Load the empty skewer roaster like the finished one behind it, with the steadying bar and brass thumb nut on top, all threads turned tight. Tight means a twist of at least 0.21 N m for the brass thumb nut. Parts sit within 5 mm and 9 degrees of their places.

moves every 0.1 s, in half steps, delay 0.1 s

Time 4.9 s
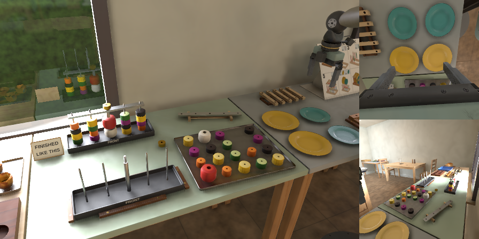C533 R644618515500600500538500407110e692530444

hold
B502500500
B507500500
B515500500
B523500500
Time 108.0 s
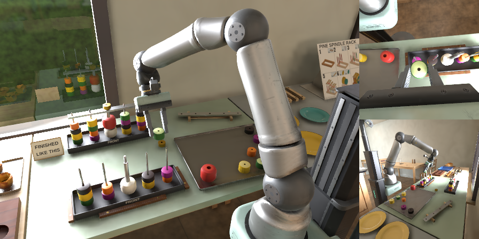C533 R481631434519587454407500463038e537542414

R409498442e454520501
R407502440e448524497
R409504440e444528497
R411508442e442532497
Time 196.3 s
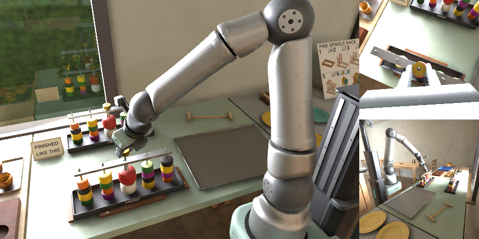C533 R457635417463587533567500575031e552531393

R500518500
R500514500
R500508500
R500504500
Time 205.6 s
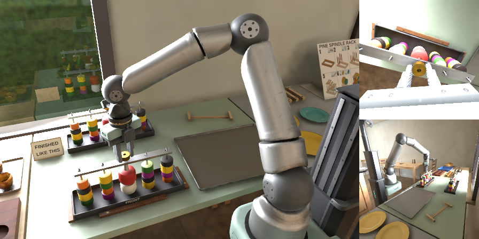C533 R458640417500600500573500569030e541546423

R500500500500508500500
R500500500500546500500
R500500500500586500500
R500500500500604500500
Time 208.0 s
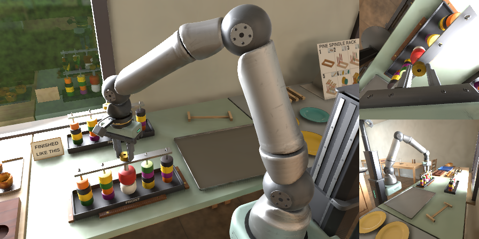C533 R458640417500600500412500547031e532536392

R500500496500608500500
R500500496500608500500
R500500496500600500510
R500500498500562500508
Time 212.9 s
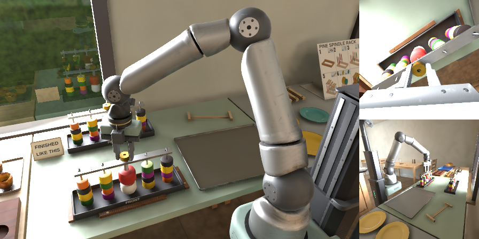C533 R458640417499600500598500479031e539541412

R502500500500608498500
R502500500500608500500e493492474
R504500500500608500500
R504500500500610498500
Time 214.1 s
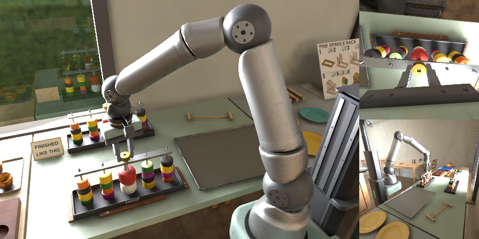C533 R458640417500600500410500457031e533536396

R502500496500608500500e496498488
R502500496498608500500
R502500496498608500500
R502500496500608500500
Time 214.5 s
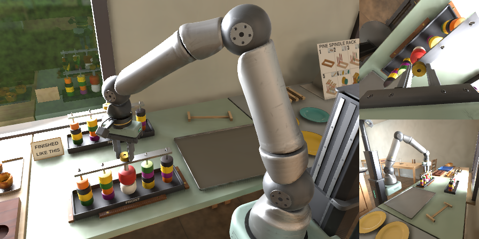C533 R458640417500600500407500537031e532536392

R500500496500608500500
R500500496500608500500
R500500496500602500510e498500492
R500500498500564500508
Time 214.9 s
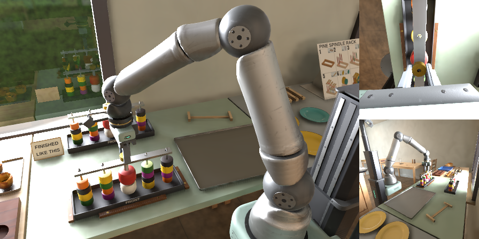C533 R458640417500600500465500594031e531535389

hold
hold
R500500498500492500500
R500500498500454500500
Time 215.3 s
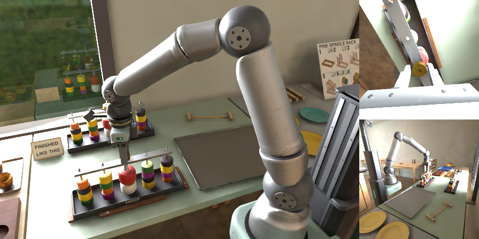C533 R458640417500600500492500600039e531535388

R500500500500412500500
R500500502500394500500
R500500500500392500500
R500500500500392500500
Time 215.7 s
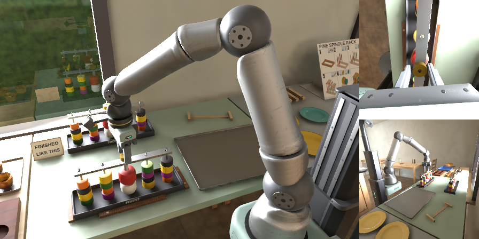C533 R458640417500600500441500581039e531536390

R500500500500392498500e506502520
R500500500500392498500
R500500502500392500500
R500502500500390500500
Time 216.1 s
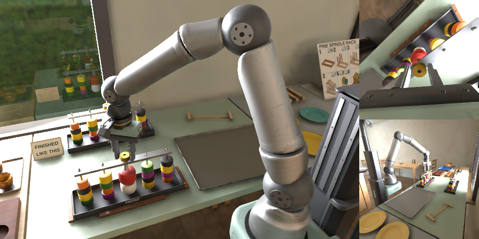C533 R458640417500600500401500511039e533536394

R500502500500390500500
R500500500498392500500
R502498500500392500500e509504524
R500500500500392500500
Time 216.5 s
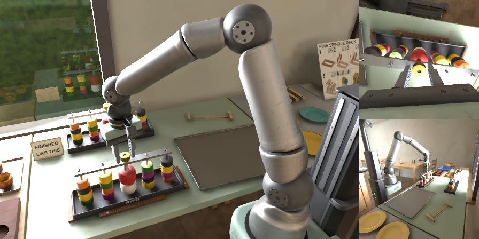C533 R458640417500600500425500434039e534536397

R500500500500392500500
R500500500500392500500
R500500500500392500500
R500500500500392500500e507508528
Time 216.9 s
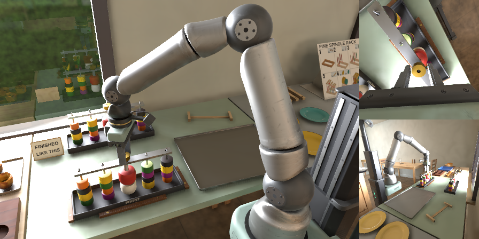C533 R458640417500600500498500400039e536537401

R500500500500392500500
R500500500500392500500
R500500500500390500500
R500500500500392500500e509514536
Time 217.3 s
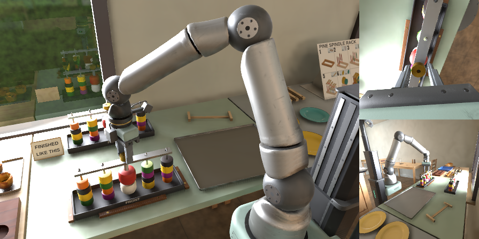C533 R458640417500600500572500431039e537539407

R500502500500392500500
R500500500500392500500
R500500500500392500500
R500500500500392500500e509522546
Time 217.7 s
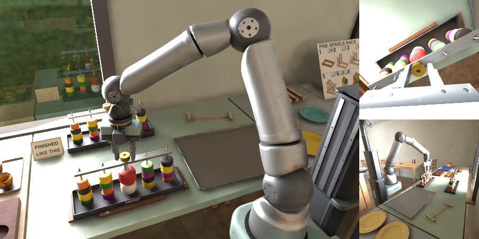C533 R458640417500600500600500507039e539542415

R500500500500400500500
R500500500500438500500
R500500500500478500500
hold
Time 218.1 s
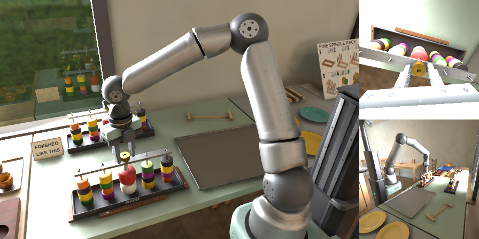C533 R458640417500600500573500568039e541546423

hold
R500502500500502500488
hold
R500500500500500500500
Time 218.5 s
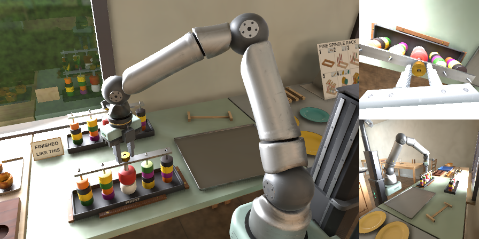C533 R458640417500600500573500569030e541546423

hold
R500500500500508500500
R500500500500546500500
R500500500500586500500
R500502500500606500500
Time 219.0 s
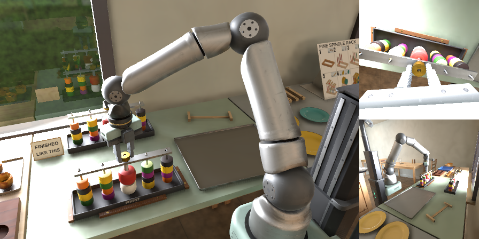C533 R458640417500600500582500557031e540545421

R500502500500608500500
R502500500500608500500e493486464
R502500500500608500500
R502500500500608500500
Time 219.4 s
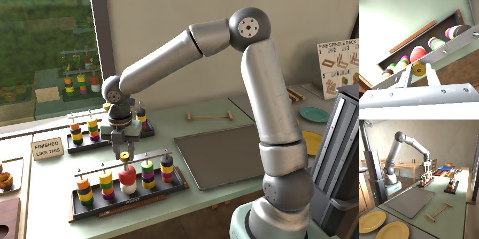C533 R458640417500600500598500480031e539541412

R502500500500608498500
R502500500500610498500
R504500500500610498500e493492478
R504500500500608498500
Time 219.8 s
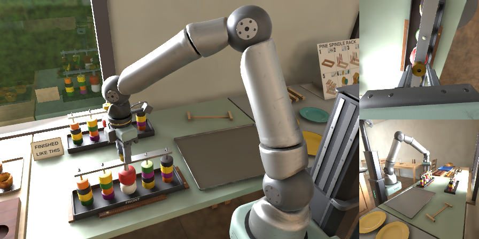C533 R458640417499600500551500414031e536538405

R504500498500608498500
R504500498500608498500
R504500498500608498500
R504500498500608498500e494498484
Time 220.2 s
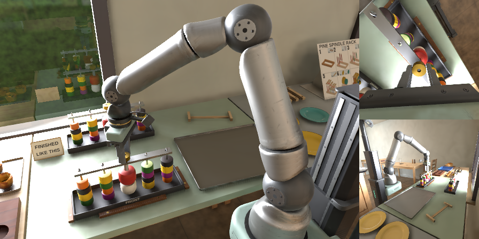C533 R458640417499600500471500404031e535537400

R504500498500608498500
R504500496500608498500
R504500496500608500500
R502500496498608500500
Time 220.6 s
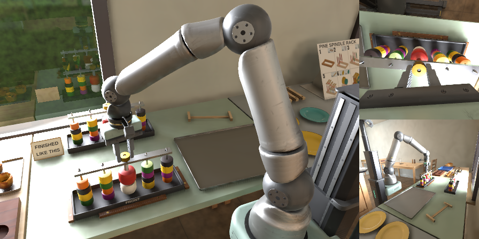C533 R458640417500600500410500457031e533536396

R502500496498608500500
R502500496498608500500e496500490
R502500496500608500500
R502500496500610500500
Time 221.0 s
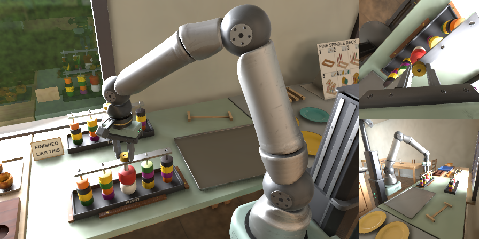C533 R458640417500600500407500537031e532536392

R500500496500608500500
R500500496500608500500
R500500496500600500510
R500500498500562500508
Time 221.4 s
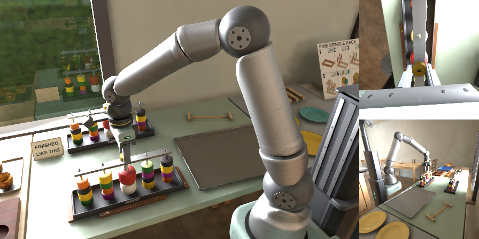C533 R458640417500600500465500594031e531536388

R500500500500522500500
Re502500508
R500500500500492500500
R500500500500454500500
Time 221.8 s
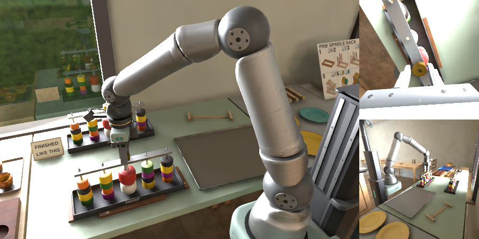C533 R458640416500600500493500600039e530536388

R500502498500414500500
R500502500500396500500
R500500500500394500500
R500498500500394500500
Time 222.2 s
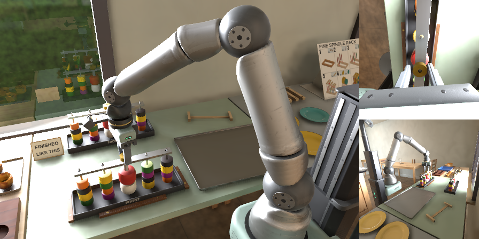C533 R458641417500600500442500582039e531536390

R500500500500394500500e506502520
R500500502500394500500
R500500502500394498500
R500500498500394498500
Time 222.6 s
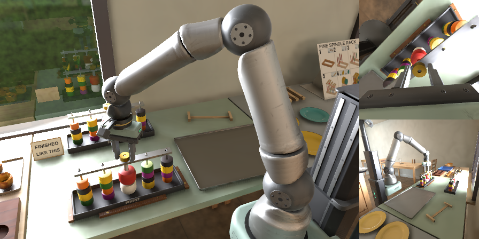C533 R458640417500600500401500515039e533536393

R500502500500394500500
R502500500500394500500e509502522
R500500500500394500500
R500500502500394500500
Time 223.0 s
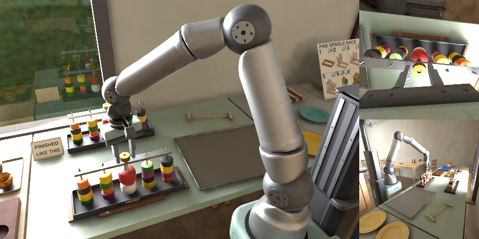C533 R458641416500600500422500438039e534536397

R500500498500394500500
R500500498500394498500
R500500500500394498500e507508526
R500500500498394500500
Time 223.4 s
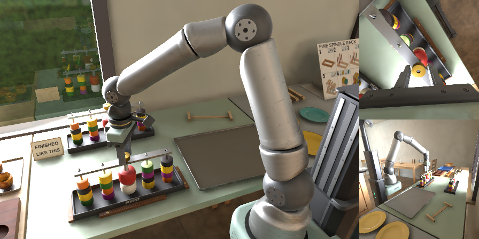C533 R458641416500600500491500400039e535537401

R500500502498394500500
R500500500500394500500
R500500500500394500500e509508530
R500500500500394500500
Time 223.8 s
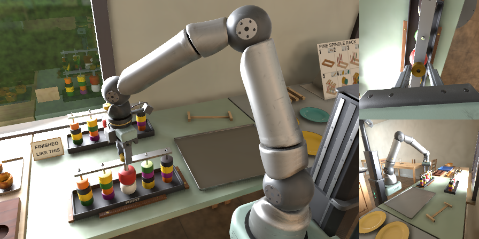C533 R458641417500600500566500425039e537539406

R500502500500394500500
R500500498500394500500
R500500500500400500500e511516538
R500500502500438500500
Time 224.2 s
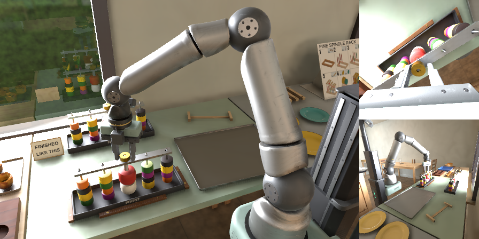C533 R458641416500600500600500496039e539541413

hold
hold
hold
R500500500500500500485
